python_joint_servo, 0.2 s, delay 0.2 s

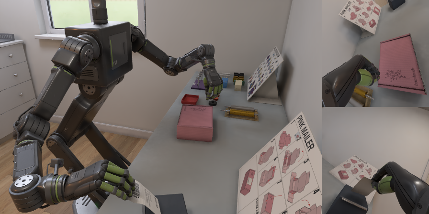R joints -14 47 43 68 138 -68 -90, 402 -577 172, 78 33 -53, 49 21 85, 0, tips 15 43 123, 21 53 126, 5 55 124, -12 50 121, -27 51 110. L joints 43 29 -32 101 58 -90 -11, 494 133 136, -7 8 -99, -60 79 10, 0, tips 14 -43 124, 22 -52 126, 4 -52 125, -13 -51 121, -27 -53 109. Torso joints 421. Base. Camera 617 -973 590, -29 86 -42, 95 31 -1
right.servo_j([-0.241, 0.817, 0.742, 1.186, 2.402, -1.179, -1.570])
right.gripper.move(0.000)
right.move_thumb(0.015, 0.043, 0.123)
right.move_index(0.021, 0.053, 0.126)
right.move_middle(0.005, 0.055, 0.124)
right.move_ring(-0.012, 0.050, 0.121)
right.move_little(-0.027, 0.051, 0.110)
left.servo_j([0.754, 0.507, -0.562, 1.758, 1.005, -1.569, -0.196])
left.gripper.move(0.000)
left.move_thumb(0.014, -0.043, 0.124)
left.move_index(0.022, -0.052, 0.126)
left.move_middle(0.004, -0.052, 0.125)
left.move_ring(-0.013, -0.051, 0.121)
left.move_little(-0.027, -0.053, 0.109)
torso.move(0.421)
base.move(0.000, 0.000, 0.000)

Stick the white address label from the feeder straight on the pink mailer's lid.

right.servo_j([-0.424, 0.656, 0.713, 1.644, 2.359, -0.841, -1.490])
right.gripper.move(0.001)
right.move_thumb(0.016, 0.052, 0.120)
right.move_index(0.020, 0.045, 0.123)
right.move_middle(0.005, 0.052, 0.123)
right.move_ring(-0.012, 0.051, 0.121)
right.move_little(-0.027, 0.052, 0.110)
left.servo_j([0.753, 0.508, -0.562, 1.758, 1.004, -1.567, -0.197])
left.move_thumb(0.015, -0.047, 0.123)
left.move_index(0.021, -0.048, 0.124)
left.move_middle(0.004, -0.052, 0.124)
left.move_ring(-0.013, -0.051, 0.122)
